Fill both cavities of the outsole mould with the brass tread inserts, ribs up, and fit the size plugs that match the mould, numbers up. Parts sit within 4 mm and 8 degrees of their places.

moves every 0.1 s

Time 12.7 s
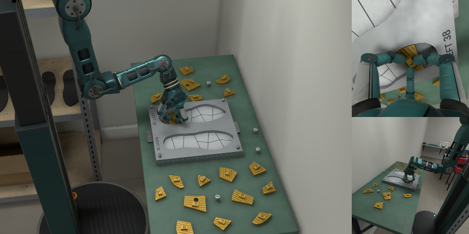C544 R500827584501600502437499577021t500479636i514508637m484509637e427771571

R500495500t500492500i511506499m491505499
R500492500t500495501i508505500m493504500
R499488501500499500500
R498486504500497500500
R494487513500490500500
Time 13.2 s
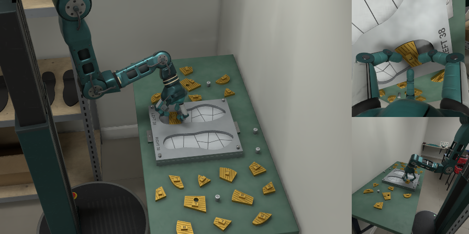C544 R499822584501600502435499576038t500472637i523514636m476514637e427771571

R488489522499481500500
R482493534499470500500
R477497544500463500500
R476500547500461500500
R477501544500462500500
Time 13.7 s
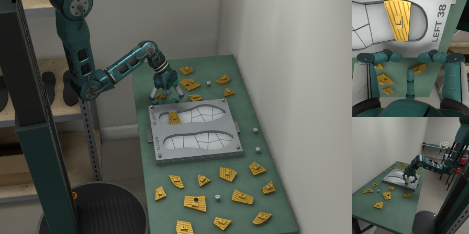C544 R490818603500600500405500532039t500472637i524514636m476514637e422772569

R480504538500466500500
R484506533501472500500
R488509525501479501500
R491512519501484501500
R494512511501490500500
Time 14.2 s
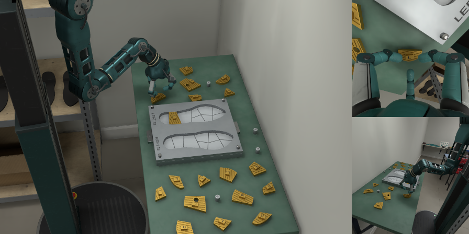C544 R483822619500600500401500485039t500472637i524514636m476514637e421772568

R497511505
R499508502500499500500
R500505500
R500502500
hold
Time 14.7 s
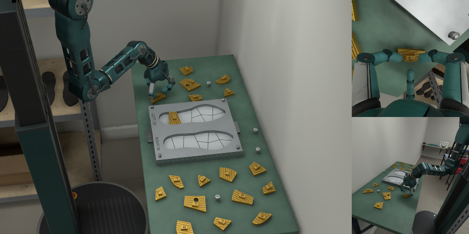C544 R482826621500600500402500481039t500472637i524514636m476514637e421772568

hold
hold
R500507500t500506500i496498500m504497500
R500514499
R500514499i496498500m505497500
R500511500t500503500i496498500m505497500
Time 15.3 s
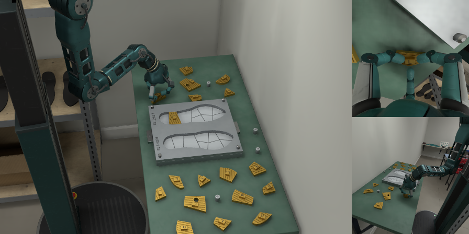C544 R482830620500600500402500481029t500478637i520512636m480511637e421772567

R500507500t500503500i496498500m504497500
Rt500503500i496498500m505497500
Rt500504500i496498500m505497500
Rt500499500i500500499m505497500
Ri501500500m505497500
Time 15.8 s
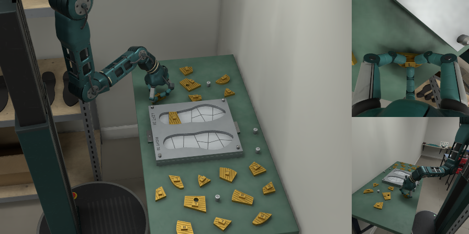C544 R482832620500600500402500481019t500481637i516509637m487508637e421772567

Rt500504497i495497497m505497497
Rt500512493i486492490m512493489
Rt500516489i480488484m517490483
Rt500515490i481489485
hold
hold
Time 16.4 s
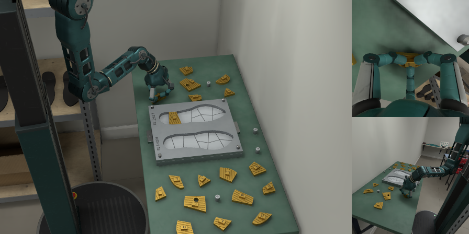C544 R482832620500600500402500481016t500482636i515509636m489506636e421772567

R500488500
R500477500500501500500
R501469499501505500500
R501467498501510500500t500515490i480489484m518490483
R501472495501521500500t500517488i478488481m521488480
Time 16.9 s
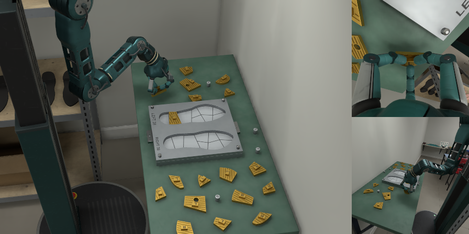C544 R482819620501600501400501492016t500482637i515509636m488507636e421772568

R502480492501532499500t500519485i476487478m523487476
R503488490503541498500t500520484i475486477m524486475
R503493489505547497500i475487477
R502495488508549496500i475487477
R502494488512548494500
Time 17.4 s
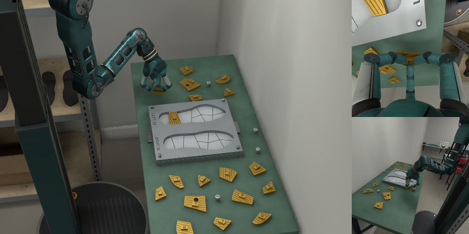C544 R483814614510599509425502566015t500482637i515508636m489507636e424772571

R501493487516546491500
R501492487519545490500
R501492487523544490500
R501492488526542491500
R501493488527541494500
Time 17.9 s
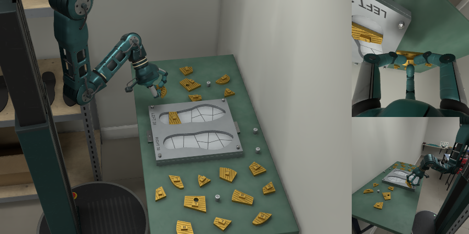C544 R484810608542587527493474596015t500482637i515508636m489507636e417771563

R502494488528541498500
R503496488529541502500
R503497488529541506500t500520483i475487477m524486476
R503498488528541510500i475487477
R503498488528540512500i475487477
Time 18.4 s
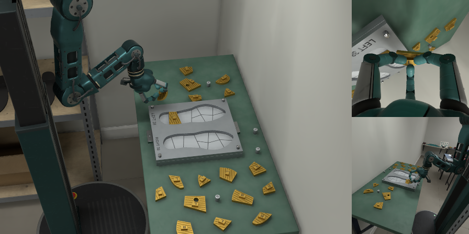C544 R486808602558576530558436550015t500482637i515508636m489507637e409770560

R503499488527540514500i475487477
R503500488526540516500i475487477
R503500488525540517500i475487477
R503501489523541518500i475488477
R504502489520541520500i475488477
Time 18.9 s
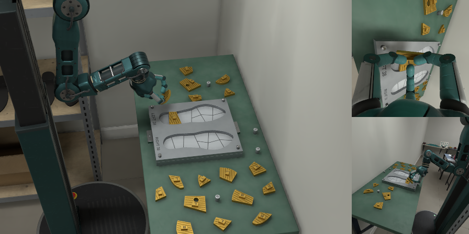C544 R487809595555580522581453465015t500482637i515508636m489507637e406770566

R504503489518541522500i475488477
R504504490514541524500i475488477
R504506490510541526500i475488477
R504508490507542526500i475488476
R504509490505543524500t500520482i475488476
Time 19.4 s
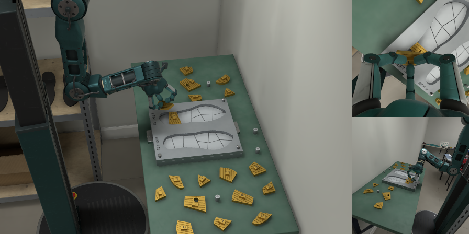C544 R489813589527596508540496408015t500482637i515508636m489507637e415771569

R504509491504542520500i475488476
R503508491502540516500i475488476
R502507491501536512500i475488476
R502505493500531508500i475488476
R501505495500524506500i475488476
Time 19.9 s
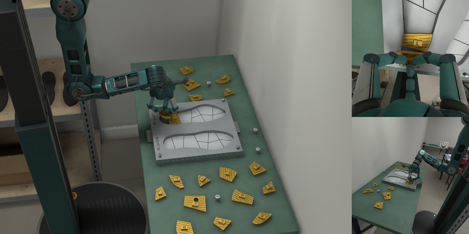C544 R490817585505600501475503403015t500482637i515508636m489507637e418772569

R501505496499518505500i474488476
R500505497499511503500i474488476
R500504499499505501500i474488476
R500503500i474488476
R500501500500500500500i474488477
